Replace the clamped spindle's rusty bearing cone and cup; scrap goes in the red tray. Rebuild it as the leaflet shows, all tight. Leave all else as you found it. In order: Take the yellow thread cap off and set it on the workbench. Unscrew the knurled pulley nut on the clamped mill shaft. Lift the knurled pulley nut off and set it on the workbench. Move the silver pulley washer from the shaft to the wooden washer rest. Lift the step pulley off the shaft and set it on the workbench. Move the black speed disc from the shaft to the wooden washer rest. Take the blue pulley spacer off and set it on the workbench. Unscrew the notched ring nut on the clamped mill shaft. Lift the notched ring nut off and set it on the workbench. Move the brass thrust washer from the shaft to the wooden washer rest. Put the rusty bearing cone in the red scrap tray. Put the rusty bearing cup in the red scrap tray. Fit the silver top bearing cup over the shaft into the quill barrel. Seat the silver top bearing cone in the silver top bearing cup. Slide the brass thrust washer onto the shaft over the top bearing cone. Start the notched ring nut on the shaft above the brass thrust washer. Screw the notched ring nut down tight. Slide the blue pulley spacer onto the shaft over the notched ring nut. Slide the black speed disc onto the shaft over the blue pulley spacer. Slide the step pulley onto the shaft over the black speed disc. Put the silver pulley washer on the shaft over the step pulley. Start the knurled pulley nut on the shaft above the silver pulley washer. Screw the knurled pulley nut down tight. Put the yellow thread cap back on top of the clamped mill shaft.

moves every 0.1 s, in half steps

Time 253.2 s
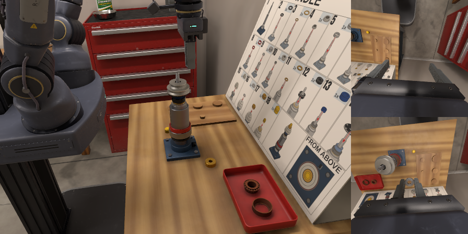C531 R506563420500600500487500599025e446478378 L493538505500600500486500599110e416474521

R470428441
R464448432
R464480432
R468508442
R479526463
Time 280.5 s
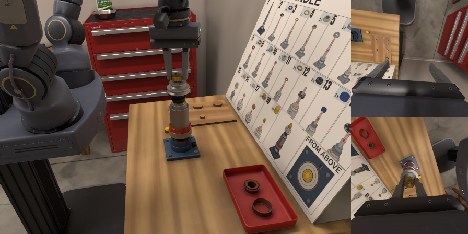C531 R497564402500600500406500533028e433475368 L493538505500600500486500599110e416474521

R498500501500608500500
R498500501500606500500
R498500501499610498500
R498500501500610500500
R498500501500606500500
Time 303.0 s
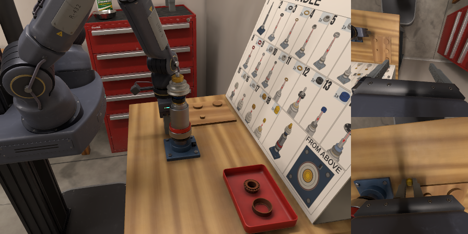C531 R487619426500600500487500599017e468491393 L493538505500600500486500599110e416474521

R497448499
R497428499
R498408501
R498396501
R497392499
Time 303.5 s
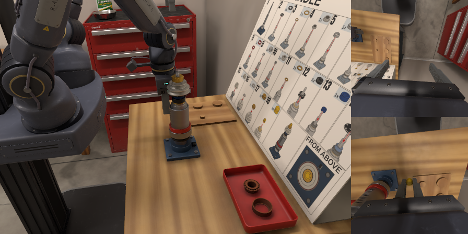C531 R487601426500600500487500599017e455481384 L493538505500600500486500599110e416474521

R497390499
R498392501
R500394500
R500390500
R500394496
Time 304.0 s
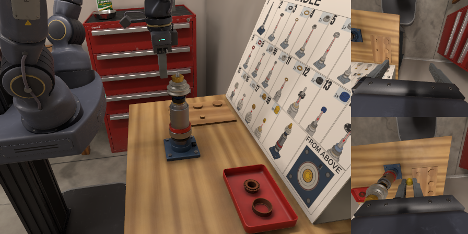C531 R487568425500600500487500599017e437474376 L493538505500600500486500599110e416474521

R506406478
R517420457
R528450431
R536478412
R533500416
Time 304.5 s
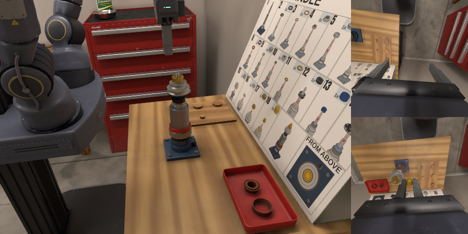C531 R493551412500600501487499599017e429473371 L493538505500600500486500599110e416474521

R528512429
R516524459
R506530483
R500522496
hold
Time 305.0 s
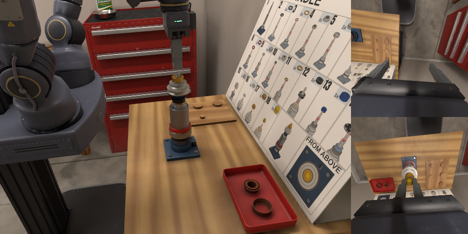C531 R498556402500600500487500599017e430474370 L493538505500600500486500599110e416474521

hold
hold
hold
R498508501
R499516503
R498522501
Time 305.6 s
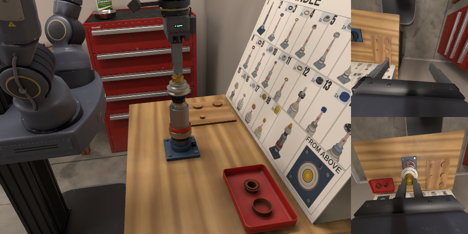C531 R498559402500600500487500599017e431474370 L493538505500600500486500599110e416474521

R498522501
R498522501
R498518501
R498520501
hold
hold
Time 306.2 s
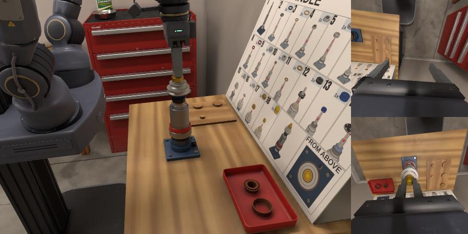C531 R498561402500600500488500599017e432474371 L493538505500600500486500599110e416473521

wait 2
R498514501
R498508501
R498502501
R498496501
hold
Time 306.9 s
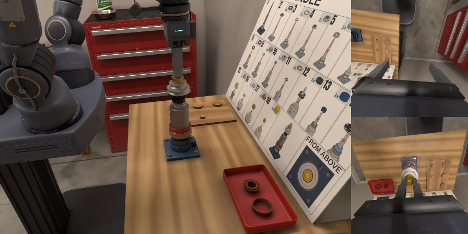C531 R498561402500600500487500599017e431474371 L493538505500600500486500599110e416474521

hold
hold
hold
hold
R498494501497500499513
hold
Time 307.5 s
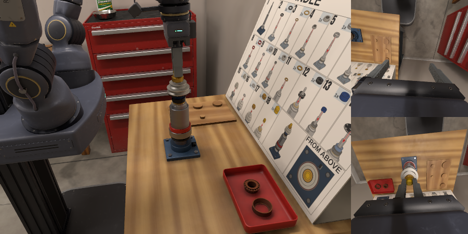C531 R498561402500600500487500599017e431474371 L493538505500600500486500599110e416474521

hold
R498496501500500500500
hold
hold
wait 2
R496482501
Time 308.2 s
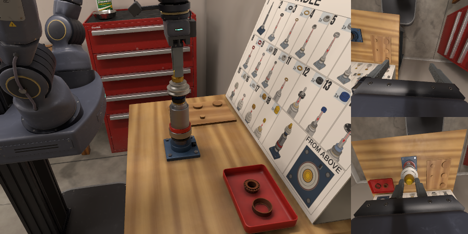C531 R498560402500600500487500599030e431474371 L493538505500600500486500599110e416474521

R496462500500500500540
R486440497500500500540
R471430497500500500540
R444442494500500500540
R421460491500500500540
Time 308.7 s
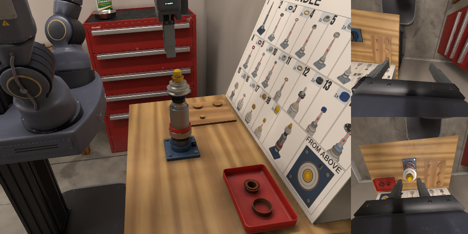C531 R491547401500600500487500599045e421472369 L493538505500600500486500599110e416474521

R427478490500500500540
R450488494500500500540
R476496499501500502536
hold
hold
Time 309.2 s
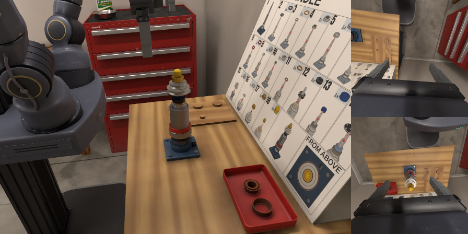C531 R480543400500600500487500599109e410472367 L493538505500600500486500599110e416474521

hold
hold
hold
hold
hold
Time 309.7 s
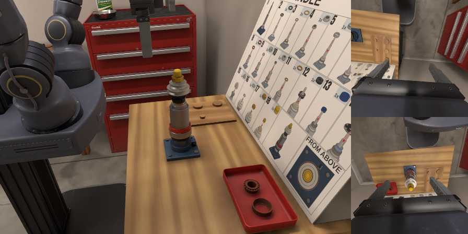C531 R480543400500600500487500599110e410472367 L493538505500600500486500599110e416474521

hold
hold
hold
hold
hold
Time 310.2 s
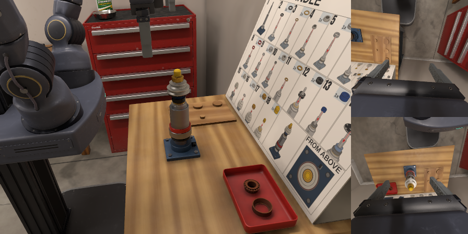C531 R480543400500600500487500599110e410472367 L493538505500600500486500599110e416474521

done
